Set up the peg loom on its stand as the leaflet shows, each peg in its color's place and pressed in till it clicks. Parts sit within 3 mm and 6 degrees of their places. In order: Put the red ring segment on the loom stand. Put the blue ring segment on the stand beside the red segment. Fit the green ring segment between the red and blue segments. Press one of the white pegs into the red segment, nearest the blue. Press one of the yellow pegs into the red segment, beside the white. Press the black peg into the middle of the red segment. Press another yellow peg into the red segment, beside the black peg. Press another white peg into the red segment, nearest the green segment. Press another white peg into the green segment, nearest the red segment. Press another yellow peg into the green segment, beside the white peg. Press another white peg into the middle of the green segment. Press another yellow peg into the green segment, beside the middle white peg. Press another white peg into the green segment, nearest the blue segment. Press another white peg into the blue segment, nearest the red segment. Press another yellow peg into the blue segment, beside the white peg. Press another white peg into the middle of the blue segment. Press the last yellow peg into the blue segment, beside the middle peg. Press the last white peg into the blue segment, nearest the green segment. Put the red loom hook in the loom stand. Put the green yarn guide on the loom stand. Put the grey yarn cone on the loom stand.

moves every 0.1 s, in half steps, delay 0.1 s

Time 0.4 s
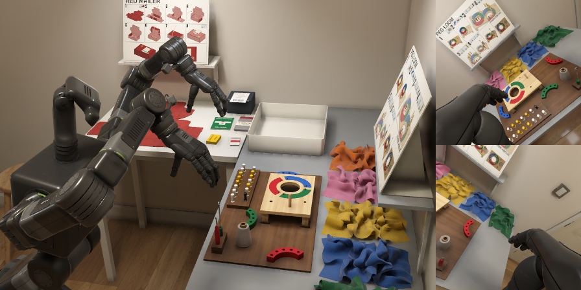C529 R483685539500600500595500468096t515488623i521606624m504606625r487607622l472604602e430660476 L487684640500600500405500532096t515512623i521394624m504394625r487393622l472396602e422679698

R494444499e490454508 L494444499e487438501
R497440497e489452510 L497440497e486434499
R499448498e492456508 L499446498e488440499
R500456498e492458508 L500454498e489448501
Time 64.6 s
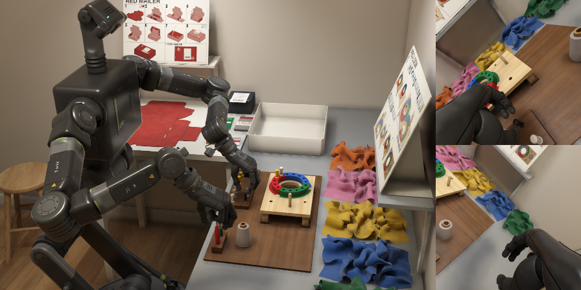C529 R495718530500600500600500496030t515524624i523569626m506569625r490540566l479539559e400693508 L517753627500600500406500535022t515472625i524435626m506435626r490460566l479461559e493698716

hold
L498506502t501497499i500502499m500502499
L498514502t501492498i499504499m500504499r500499498l500499499
L498518500t501497499i500502499m500501499r500499500l500500501
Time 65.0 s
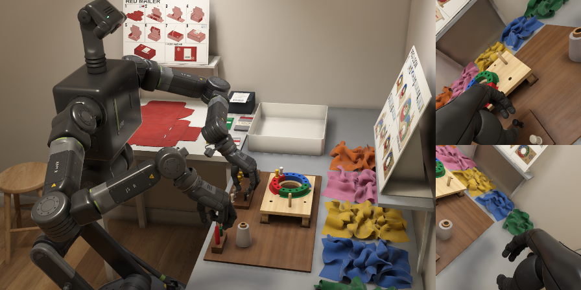C529 R495718530500600500600500496030t515524624i523569626m506569625r490540566l479539559e400693508 L517753627500600500406500535021t515471625i524435625m506435625r490460566l479461559e493699716

L500516500t500494499i499503500m500502499r500500498l500500499
L500512502t500499501i500502501m500503501r500500501l500500501
L501508504i500503501
L498502502t500499501i501504500m500503501
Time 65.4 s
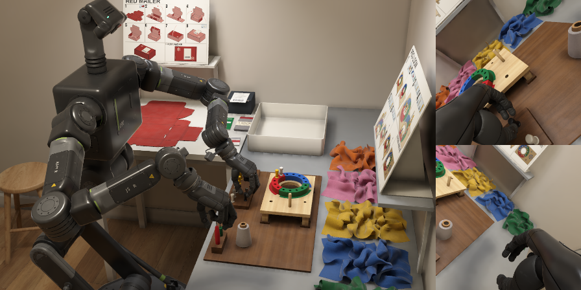C529 R495718530500600500600500496030t515524624i523569626m506569625r490540566l479539559e400693508 L517757627500600500406500535012t515465623i523439625m506438624r490460565l478461559e492700716

Lt500497501i500506500m500505500
Lt500496500i500506500m500506500
Lt500495500i500505500m500506500
Lt500497499m500502499
